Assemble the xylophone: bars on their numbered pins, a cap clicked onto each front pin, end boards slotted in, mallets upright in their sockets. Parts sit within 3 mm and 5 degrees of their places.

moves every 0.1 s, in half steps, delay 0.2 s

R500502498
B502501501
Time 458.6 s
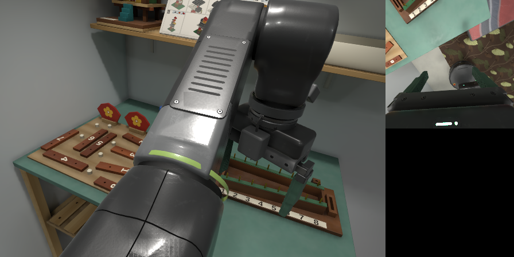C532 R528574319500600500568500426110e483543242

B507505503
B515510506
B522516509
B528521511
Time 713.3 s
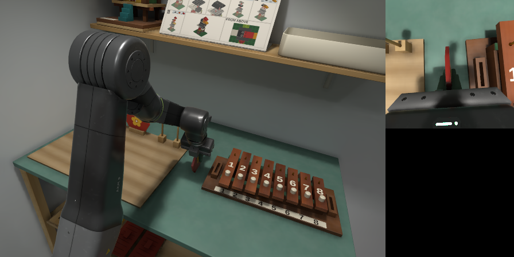C532 R519647429515592536593500462007e470537347

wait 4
R503486496
R506472495
R525458486
R544452477
R557450471
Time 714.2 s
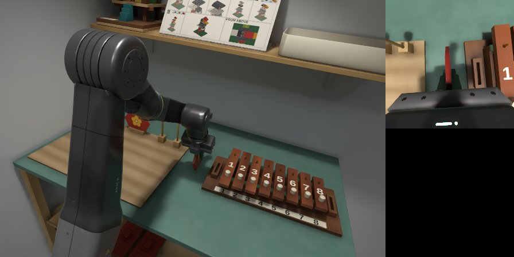C532 R521642427515592536593500463007e469535344

R561454469
R554464475
R544476480
R528496485
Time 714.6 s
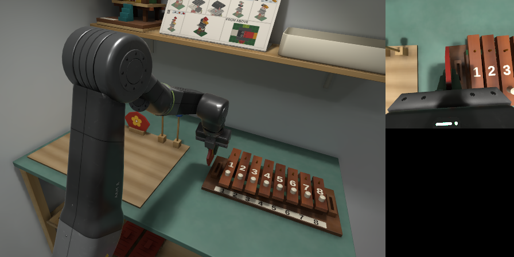C532 R534631422515592536593500463007e472534339

R514512491
R505512497
hold
hold
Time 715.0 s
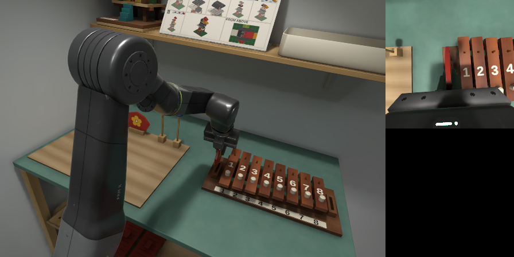C532 R537632420515592536593500462007e473534339

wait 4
R502502499
R503504501
R502508499
R502510499
R502510499
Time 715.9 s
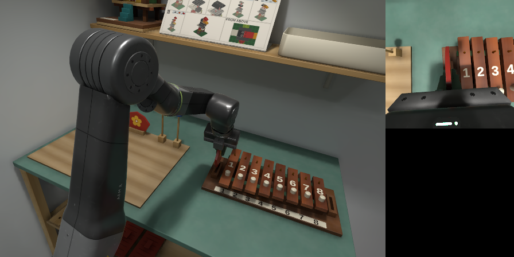C532 R538633420515592536593500462007e474535340

R501512497
R501512497
R502510499
R502510499501500502500
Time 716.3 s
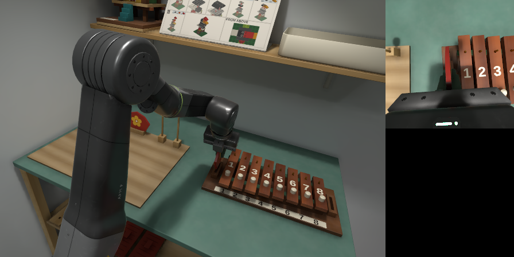C532 R537635420515592536593500462007e474535341

R501512497
R501512497
R501512497
R501512497
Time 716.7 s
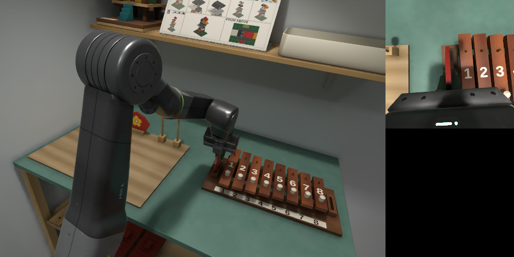C532 R537637420514592536593501462007e475535341

R502512499
R502510499
R501510497
R501510497
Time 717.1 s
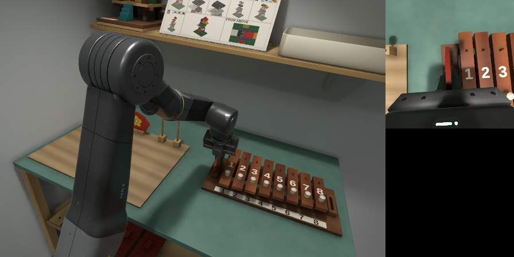C532 R538639420514592536593501462007e476536343

R502512499
R502512499
R501510497
R501510497
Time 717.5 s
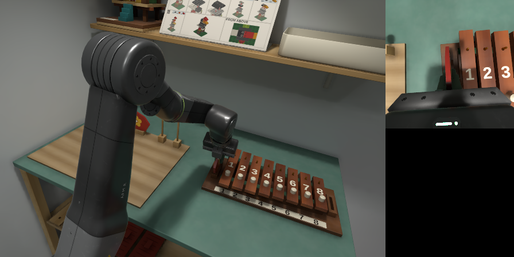C532 R538642420514592536593501462007e476536344

R501508497
hold
hold
R502502499500500500513
